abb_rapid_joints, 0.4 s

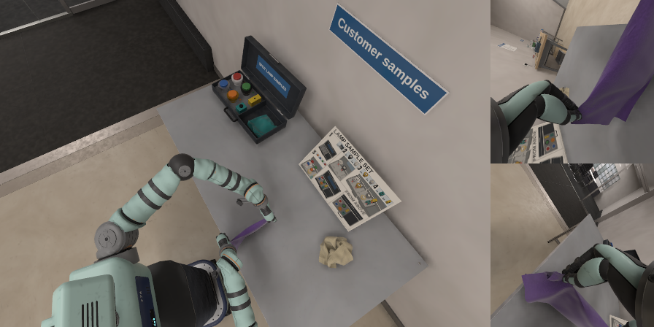R joints 65 17 -60 100 84 -77 5, 371 134 144, 19 4 -98, -17 99 0, 0, tips 12 35 105, 19 43 106, 3 42 105. L joints 105 51 -128 81 -12 24 75, 591 172 144, 31 6 -95, -17 99 1, 0, tips 12 -34 105, 14 -45 106, 3 -45 105. Torso joints 295. Base. Camera 413 -33 1207, 14 41 -90, 94 -35 -2
T_ROB_R: MoveAbsJ [64.6,16.7,-60.0,100.4,83.8,-77.4,5.0], vmax, fine, tool0;
T_ROB_R: g_MoveTo 0.0;
T_ROB_R: Set_thumb [12.3,34.8,104.9];
T_ROB_R: Set_index [19.5,42.6,105.6];
T_ROB_R: Set_middle [3.3,42.4,104.9];
T_ROB_L: MoveAbsJ [105.0,50.7,-127.7,80.8,-11.8,23.7,74.8], vmax, fine, tool0;
T_ROB_L: g_MoveTo 0.0;
T_ROB_L: Set_thumb [11.6,-34.0,104.8];
T_ROB_L: Set_index [13.8,-45.0,105.9];
T_ROB_L: Set_middle [3.3,-44.8,105.3];
Set_torso [294.5];
Set_base [0.0,0.0,0.0];

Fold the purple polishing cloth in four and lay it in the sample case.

T_ROB_R: MoveAbsJ [59.5,20.7,-58.8,103.1,83.4,-75.1,-0.3], vmax, fine, tool0;
T_ROB_R: Set_thumb [14.8,53.2,97.2];
T_ROB_R: Set_index [16.0,29.8,100.2];
T_ROB_R: Set_middle [3.4,38.5,102.6];
T_ROB_L: MoveAbsJ [104.8,44.8,-129.2,78.4,-10.5,20.3,78.4], vmax, fine, tool0;
T_ROB_L: Set_thumb [14.8,-51.4,97.8];
T_ROB_L: Set_index [16.1,-30.9,100.1];
T_ROB_L: Set_middle [3.8,-39.4,102.6];
Set_base [-0.2,0.0,0.0];
